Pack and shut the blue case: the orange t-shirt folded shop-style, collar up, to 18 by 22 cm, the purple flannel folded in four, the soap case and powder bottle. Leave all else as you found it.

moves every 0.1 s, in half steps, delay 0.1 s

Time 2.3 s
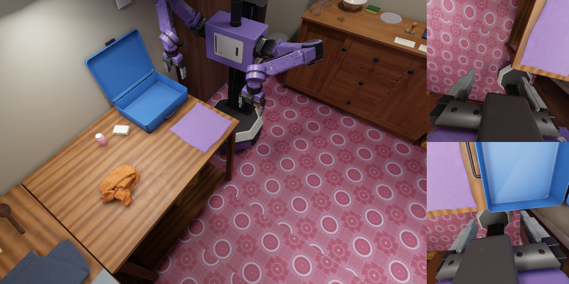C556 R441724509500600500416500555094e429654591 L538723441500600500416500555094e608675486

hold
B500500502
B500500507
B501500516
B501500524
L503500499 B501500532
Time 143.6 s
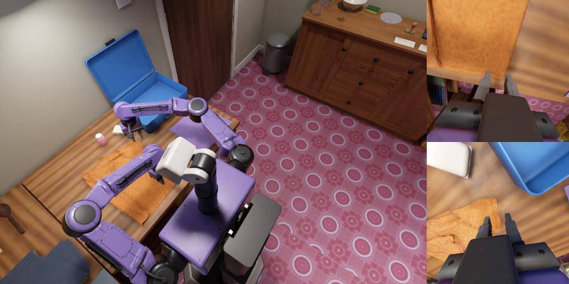C556 R391758425501600500591500542031e475702423 L435758367499600500554501584031e398674298

R493502502
hold
hold
hold
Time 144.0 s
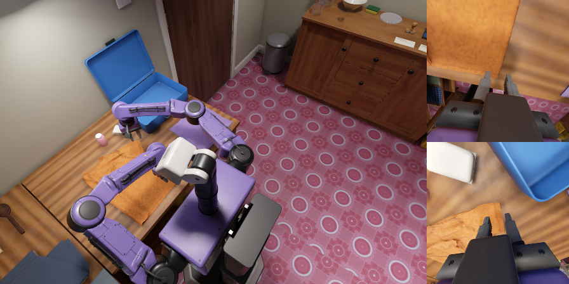C556 R389758427500600501591499540031e473703421 L437759369500600500553500585031e399674300

R498508499 L501508498500500500497
R497516501498500499497 L501516498500502500500
R496530501 L501530496498506499500
R496542501497498501500 L503540497498508499500
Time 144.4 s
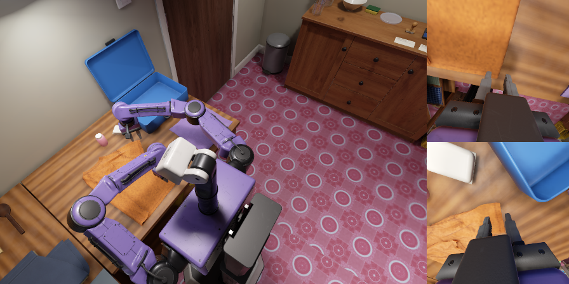C556 R389759427500600501591500540028e473704421 L437760369500600501553500585028e399675301

R497550501 L503548499498508499500e493526514
R497550501 L503548499500506500500e493528514
R500544500 L500544500
R500536500 L500534500
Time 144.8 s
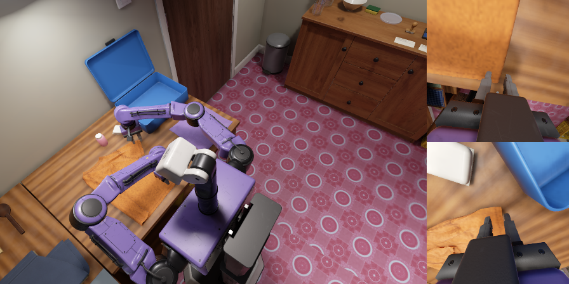C556 R389766427500600499591500541028e472707421 L438766369500600499557500582028e398678303

R500522500 L500522500
hold
hold
hold
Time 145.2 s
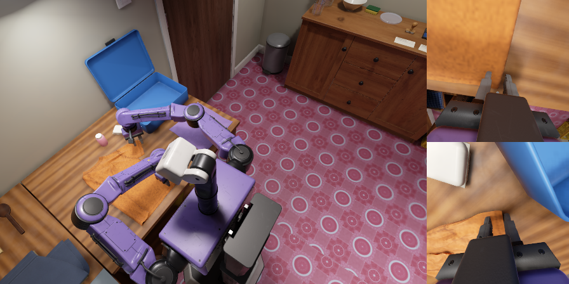C556 R388771427500600499591500541028e472709421 L437771369500600500557500582028e398680304

hold
R501502498 L501504498
R501508498501500498500 L501508498
R501510498 L501512498
R500512500 L501510498
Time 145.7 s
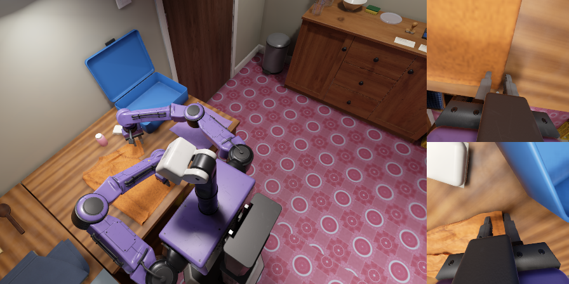C556 R389772427500600500591500541028e472709421 L437771369500600500557500582028e398681304

R500510500
L501506498
R498508499500500500494 L499506497500500500494
R494506498 L498504495
